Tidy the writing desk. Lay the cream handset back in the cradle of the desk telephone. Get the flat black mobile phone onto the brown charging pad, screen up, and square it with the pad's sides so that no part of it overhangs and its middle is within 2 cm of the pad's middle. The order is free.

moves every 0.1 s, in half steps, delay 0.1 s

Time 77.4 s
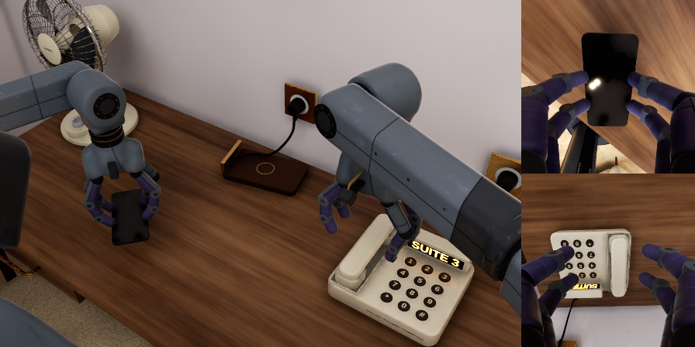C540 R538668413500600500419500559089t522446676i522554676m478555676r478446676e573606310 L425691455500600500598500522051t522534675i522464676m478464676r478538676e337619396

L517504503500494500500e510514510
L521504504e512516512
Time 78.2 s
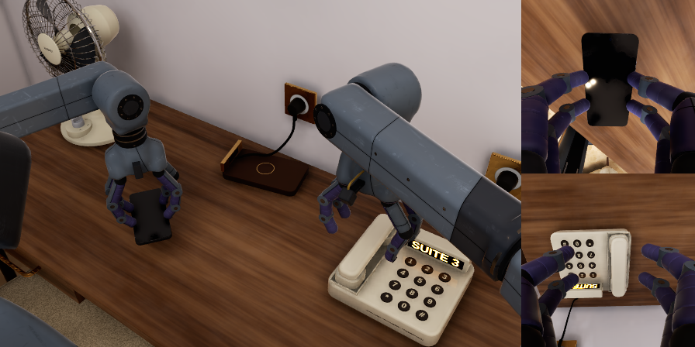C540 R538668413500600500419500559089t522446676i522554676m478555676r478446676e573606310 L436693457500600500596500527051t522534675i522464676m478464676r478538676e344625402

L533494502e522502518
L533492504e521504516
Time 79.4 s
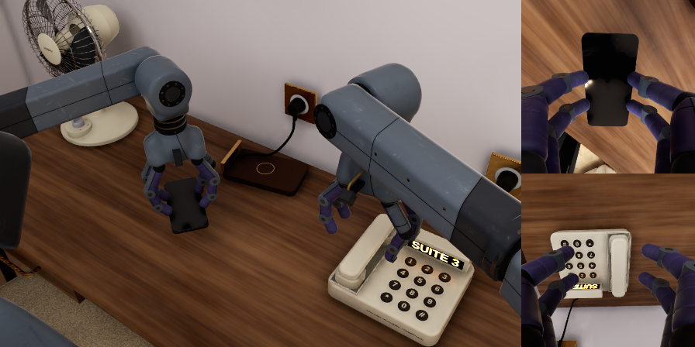C540 R538668413500600500419500559089t522446676i522554676m478555676r478446676e573606310 L454687459500600500597500525051t522534675i522464676m478464676r478538676e359625412

L515488501
L511490502
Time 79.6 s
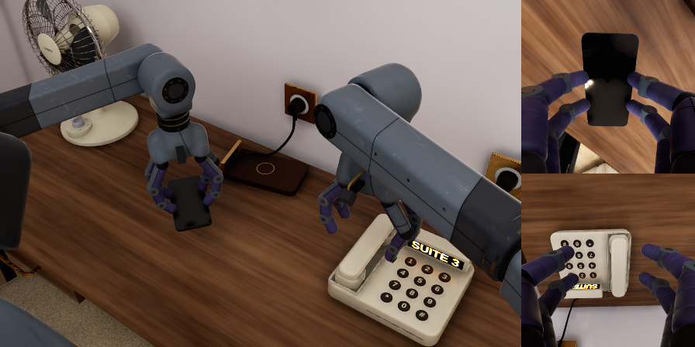C540 R538668413500600500419500559089t522446676i522554676m478555676r478446676e573606310 L456686459500600500597500524051t522534675i522464676m478464676r478538676e360624413

L509492502
L506492501
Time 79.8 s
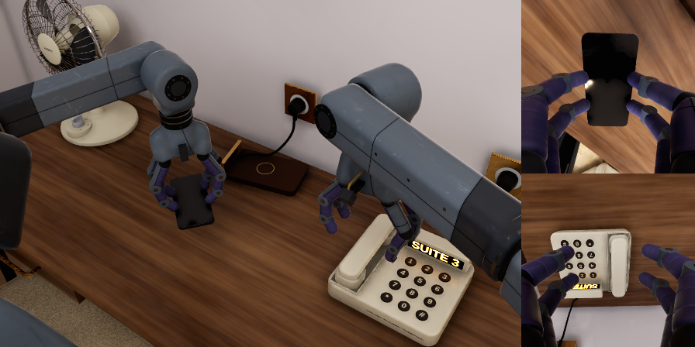C540 R538668413500600500419500559089t522446676i522554676m478555676r478446676e573606310 L457685459500600500597500524051t522534675i522464676m478464676r478538676e361624414

L504494499
hold
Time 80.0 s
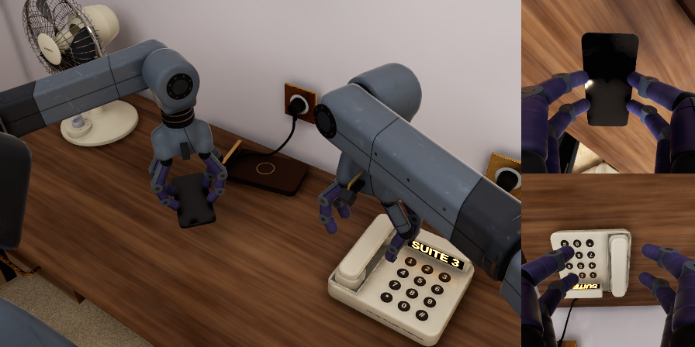C540 R538668413500600500419500559089t522446676i522554676m478555676r478446676e573606310 L458684459501600500597500524051t522534675i522464676m478464676r478538676e362624414

L500498500
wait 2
L507500507500496500500
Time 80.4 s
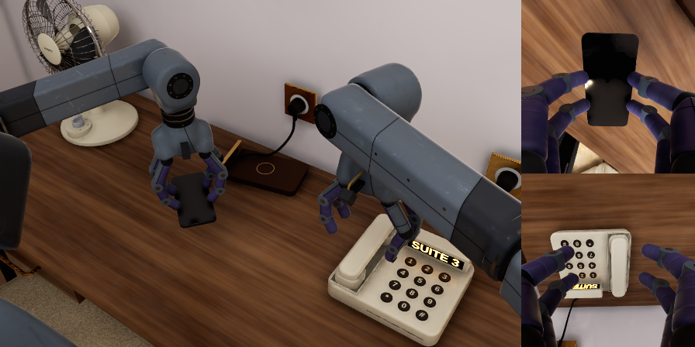C540 R538668413500600500419500559089t522446676i522554676m478555676r478446676e573606310 L458684460501600500597500524051t522534675i522464676m478464676r478538676e362624414

L516502517500490500500
L528504531500480500500
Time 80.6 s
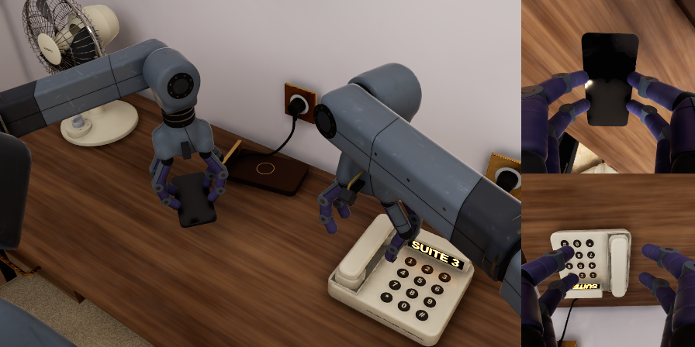C540 R538668413500600500419500559089t522446676i522554676m478555676r478446676e573606310 L459684460501600500597500526051t522534675i522464676m478464676r478538676e363624414

L543508545502468500500e553504522
L556510561502458500500e568502526
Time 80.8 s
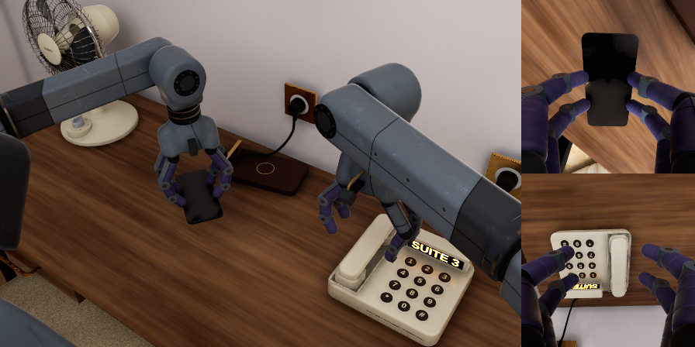C540 R538668413500600500419500559089t522446676i522554676m478555676r478446676e573606310 L461685464500600500595500532051t522534675i522464676m478464676r478538676e367625416

L567512573502452498500
L572514580504446497500
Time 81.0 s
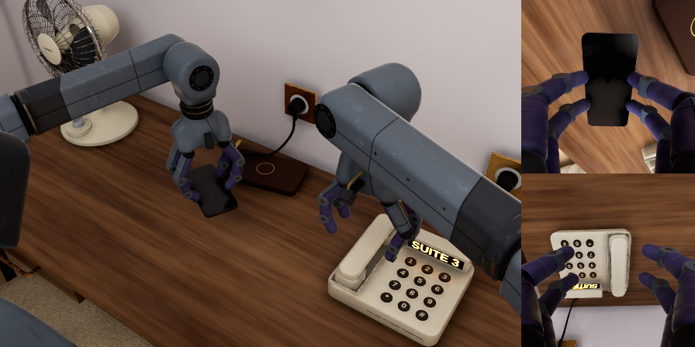C540 R538668413500600500419500559089t522446676i522554676m478555676r478446676e573606310 L467686470500600500588500547051t522534675i522464676m478464676r478538676e374625419

L574514580504444497500
L571516576504448497500
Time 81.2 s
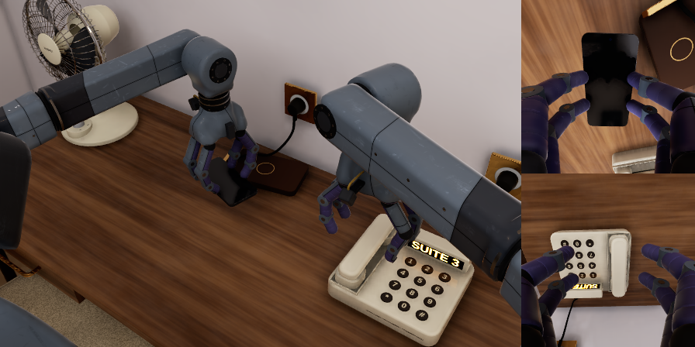C540 R538668413500600500419500559089t522446676i522554676m478555676r478446676e573606310 L475688479501600500577499564051t522534675i522464676m478464676r478538676e385627422

L566518571504452499500
L554516557506460499500
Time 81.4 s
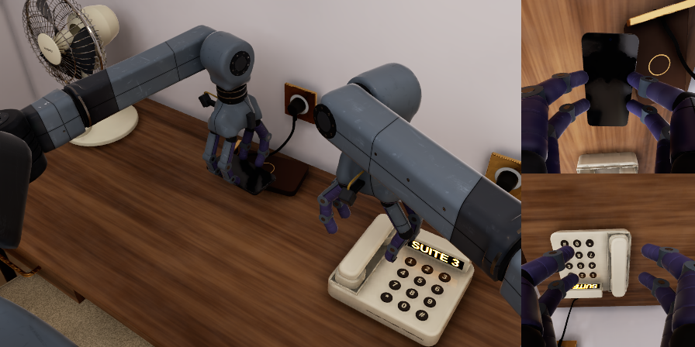C540 R538668413500600500419500559089t522446676i522554676m478555676r478446676e573606310 L483690487502600500562499578051t522534675i522464676m478464676r478538676e398627423

L539516543506470499500
L524512528506482499500
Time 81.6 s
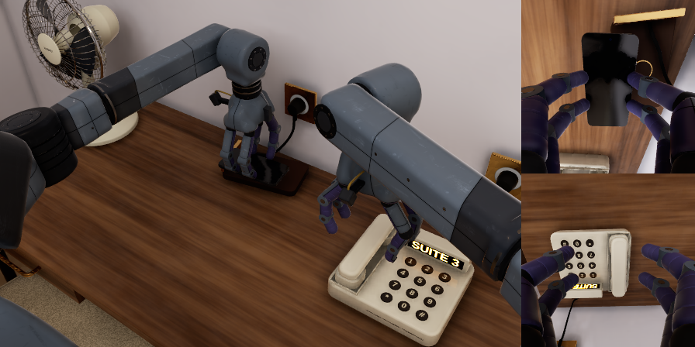C540 R538668413500600500419500559089t522446676i522554676m478555676r478446676e573606310 L490692494501600501549499587051t522534675i522464676m478464676r478538676e409627423

L513506516504490499500
hold
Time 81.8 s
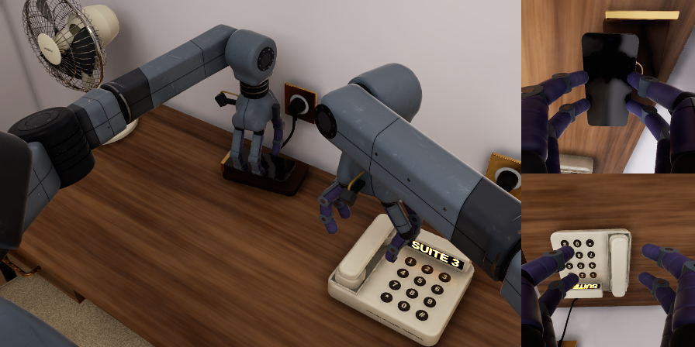C540 R538668413500600500419500559089t522446676i522554676m478555676r478446676e573606310 L493694497501600502542498591051t522534675i522464676m478464676r478538676e415626423

hold
hold
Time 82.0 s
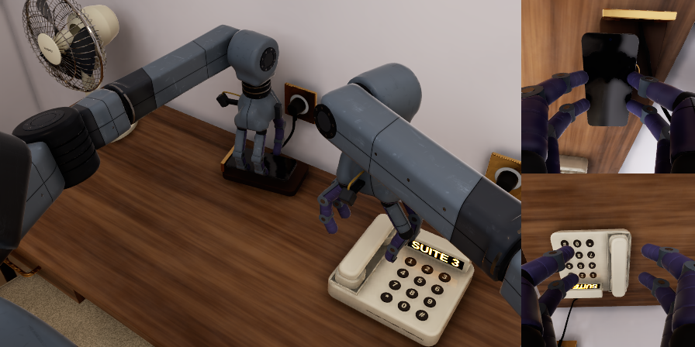C540 R538668413500600500419500559089t522446676i522554676m478555676r478446676e573606310 L493694498501600503541497591051t522534675i522464676m478464676r478538676e416626422

L500506502
L503516506
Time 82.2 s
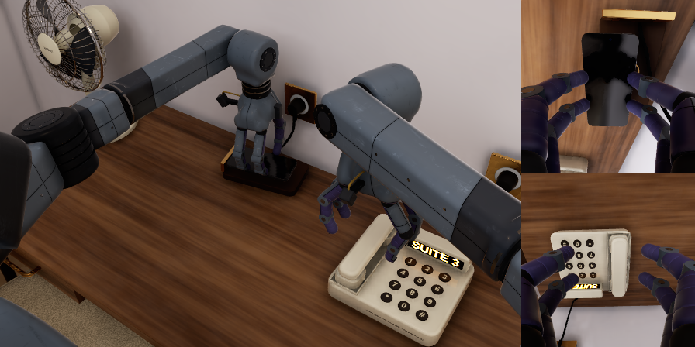C540 R538668413500600500419500559089t522446676i522554676m478555676r478446676e573606310 L493694498501600503541497591051t522534675i522464676m478464676r478538676e416626422

L505528507
L504534509
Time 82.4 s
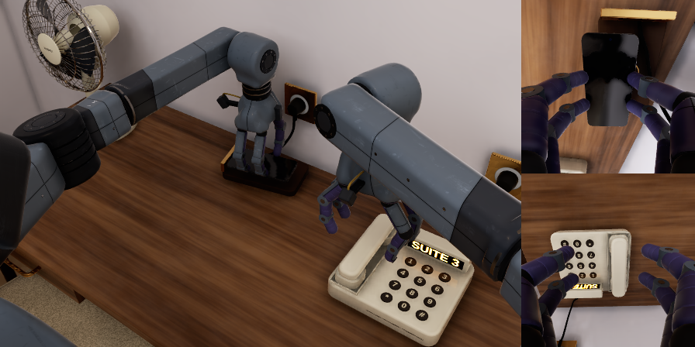C540 R538668413500600500419500559089t522446676i522554676m478555676r478446676e573606310 L493696499501600503541497591051t522534675i522464676m478464676r478538676e417627422

L506532511
L507526513
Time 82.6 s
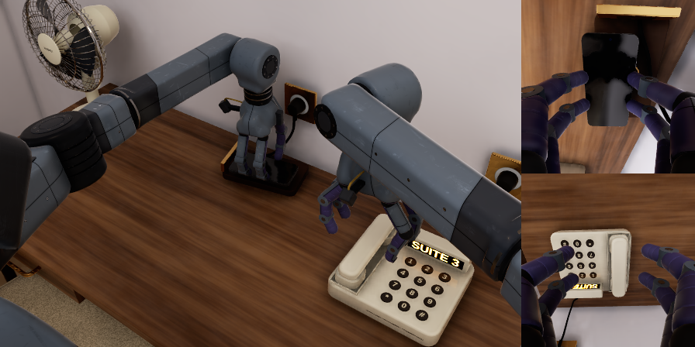C540 R538668413500600500419500559089t522446676i522554676m478555676r478446676e573606310 L494700500501600503541497591051t522534675i522464676m478464676r478538676e420628422

L509516515
L507508517
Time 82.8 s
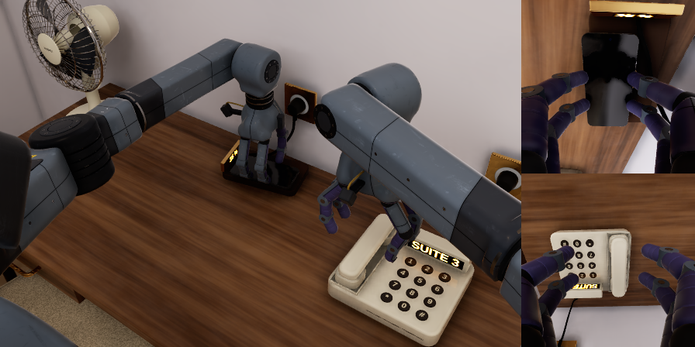C540 R538668413500600500419500559089t522446676i522554676m478555676r478446676e573606310 L495703501501600503541497591051t522534675i522464676m478464676r478537676e423629421

L507502515
L504500511t500468488i500547480m500547480r500452480
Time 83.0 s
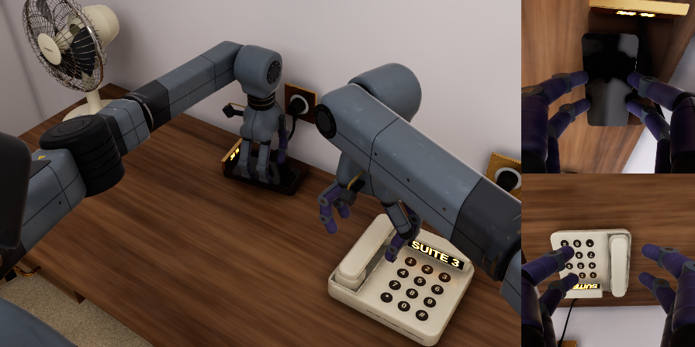C540 R538668413500600500419500559089t522446676i522554676m478555676r478446676e573606310 L495705503501600503541497591051t522534675i522464676m478464676r478537676e428628419

L503502507
hold
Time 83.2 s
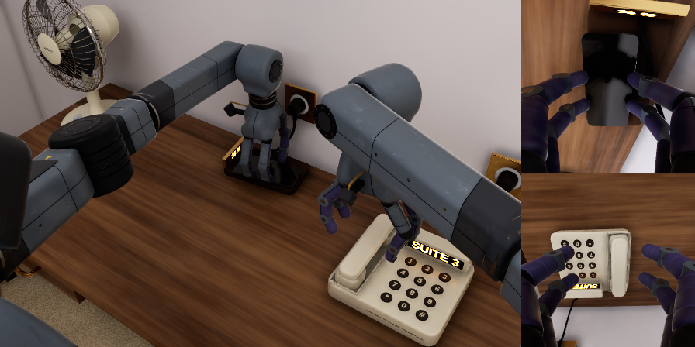C540 R538668413500600500419500559089t522446676i522554676m478555676r478446676e573606310 L496705504501600503541497591051t522534675i522464676m478464676r478537676e431627418

L500502502
hold
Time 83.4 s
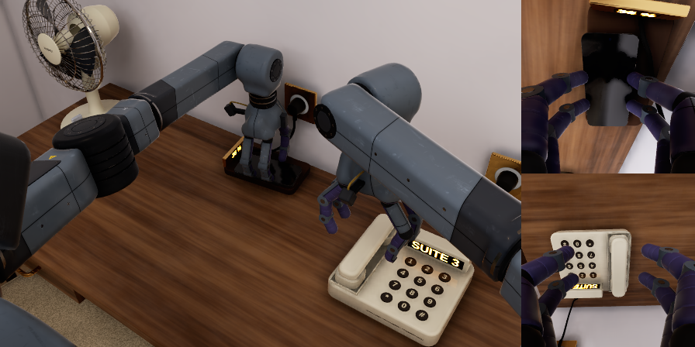C540 R538668413500600500419500559089t522446676i522554676m478555676r478446676e573606310 L496705505502600503541497591051t522534675i522464676m478464676r478537676e433627418

hold
hold
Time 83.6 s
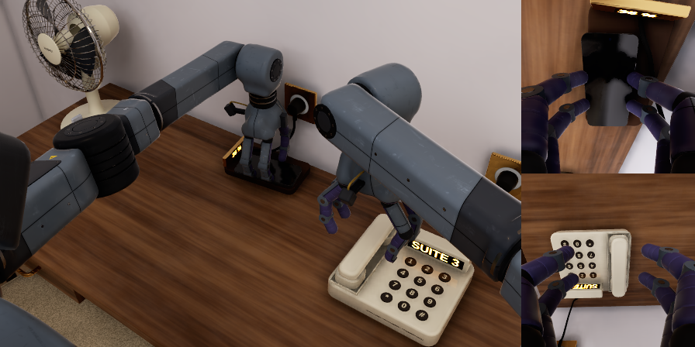C540 R538668413500600500419500559089t522446676i522554676m478555676r478446676e573606310 L496705505502600503541497591051t522534675i522464676m478464676r478537676e433627418

Li500546480m500547480
L500504500t500479493i500534488m500534488r500465488
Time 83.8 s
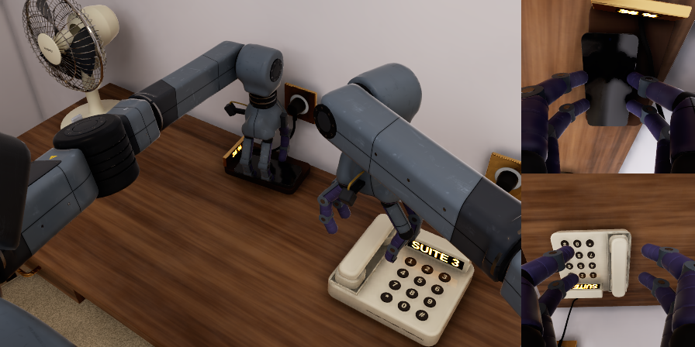C540 R538668413500600500419500559089t522446676i522554676m478555676r478446676e573606310 L496705505502600503541497591051t522534675i522464676m478464676r478537676e433627418

Lt500499499i500509498m500509498r500490498
Lt500513501i500490500m500490500r500509500
Lt500516501i500486500m500486500r500513500
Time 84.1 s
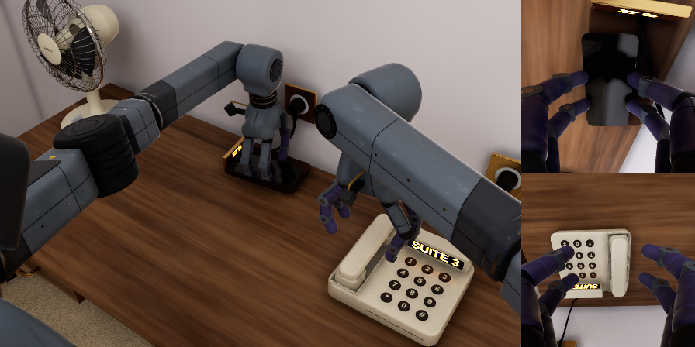C540 R538668413500600500419500559089t522446676i522554676m478555676r478446676e573606310 L496705505502600503541497591051t522534675i522464676m478464676r478537676e433627418

Lt500516501i500483500m500484500r500514500
Lt500506500i500490500m500491500r500512500
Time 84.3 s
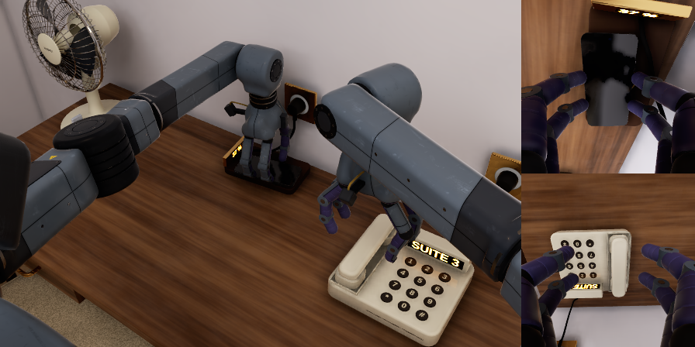C540 R538668413500600500419500559089t522446676i522554676m478555676r478446676e573606310 L496705505501600503541497591067t522544676i522458676m478458676r478542676e433627418

Lt500501500i500498500m500498500r500508500
L500498500t500499500
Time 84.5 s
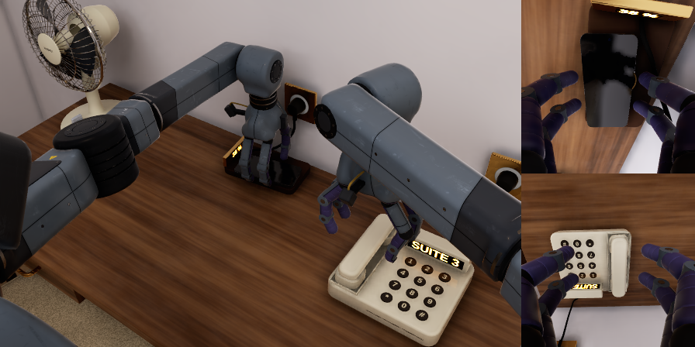C540 R538668413500600500419500559089t522446676i522554676m478555676r478446676e573606310 L496706505501600503541497591082t522550676i522449676m478450676r478549676e433627418

Lt500499500i500502500
Lm500501500
Lr500502499
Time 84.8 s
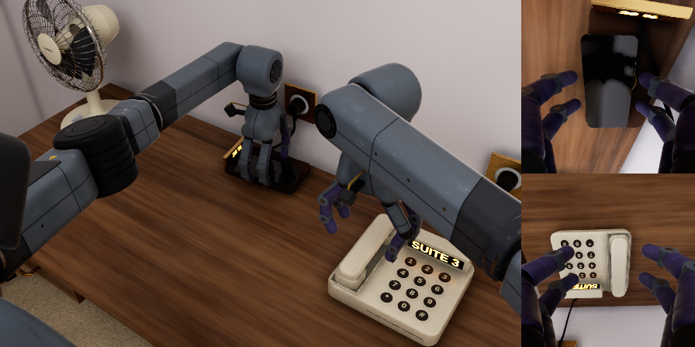C540 R538668413500600500419500559089t522446676i522554676m478555676r478446676e573606310 L496706505501600503541497591080t522550676i522450676m478450676r478552676e433627418

hold
Lt500505500i500495500m500495500r500507499
L502492500r500508500
L502482500r500508500
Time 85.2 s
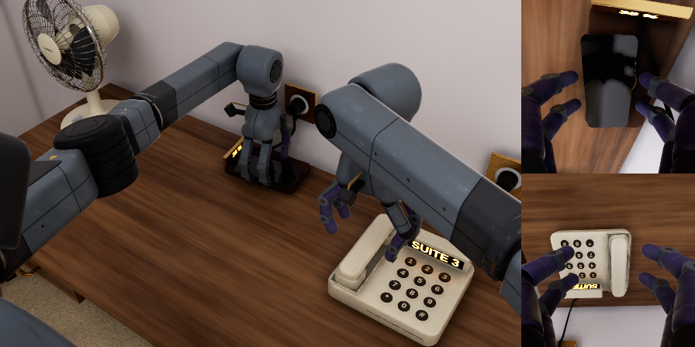C540 R538668413500600500419500559089t522446676i522554676m478555676r478446676e573606310 L496706505501600503541497591081t522550676i522450676m478450676r478552675e433627418

L499466494500500500500
L494452489
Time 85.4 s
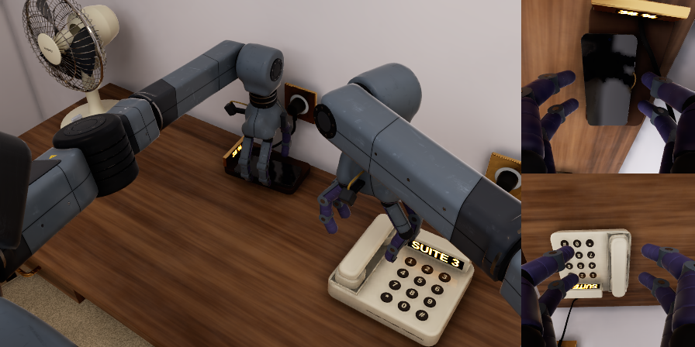C540 R538668413500600500419500559089t522446676i522554676m478555676r478446676e573606310 L496704505501600503541497591089t522554676i522446676m478446676r478556676e432627418

L485442476498500500500
L479438463r500502500
